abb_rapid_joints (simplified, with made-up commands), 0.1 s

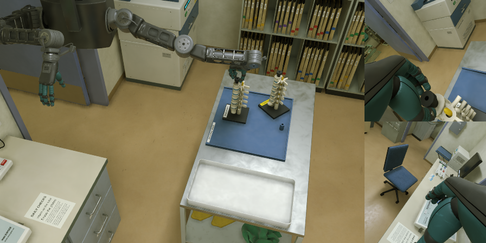R joints 110 7 -86 76 70 -90 76, 592 72 589, 3 2 -100, 99 -12 3, 96, tips 15 -12 123, 21 106 124, 4 106 125, -13 107 122. L joints 48 63 92 24 -76 -114 132, 78 836 290, 0 -1 -100, 71 71 0, 33, tips 15 -23 124, 23 -71 125, 6 -70 125, -10 -40 66. Torso joints 577. Base. Camera 1667 710 1604, -68 -8 -72, -9 100 -2
T_ROB_R: MoveAbsJ [109.6,6.5,-86.5,76.5,70.5,-89.6,76.0], v10, fine, tool0;
T_ROB_R: g_MoveTo 96.0;
T_ROB_R: Set_thumb [15.0,-12.0,123.1];
T_ROB_R: Set_index [21.1,105.7,124.2];
T_ROB_R: Set_middle [4.0,106.3,125.3];
T_ROB_R: Set_ring [-12.5,106.7,121.6];
T_ROB_L: MoveAbsJ [47.9,63.2,91.9,23.7,-76.3,-114.1,131.6], v10, fine, tool0;
T_ROB_L: g_MoveTo 32.6;
T_ROB_L: Set_thumb [15.0,-22.9,124.1];
T_ROB_L: Set_index [23.3,-70.7,125.1];
T_ROB_L: Set_middle [6.0,-70.4,125.2];
T_ROB_L: Set_ring [-9.9,-39.8,65.6];
Set_torso [577.4];
Set_base [0.0,0.0,0.0];

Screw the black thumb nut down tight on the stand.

T_ROB_R: Set_thumb [14.9,-12.0,123.1];
T_ROB_L: MoveAbsJ [47.8,62.0,91.4,25.8,-76.4,-114.0,129.7], v100, fine, tool0;
T_ROB_L: g_MoveTo 27.3;
T_ROB_L: Set_thumb [15.0,-26.9,124.1];
T_ROB_L: Set_index [23.3,-66.7,125.1];
T_ROB_L: Set_middle [6.0,-65.4,125.2];
T_ROB_L: Set_ring [-9.9,-40.6,64.9];
Set_base [-0.1,0.0,0.0];
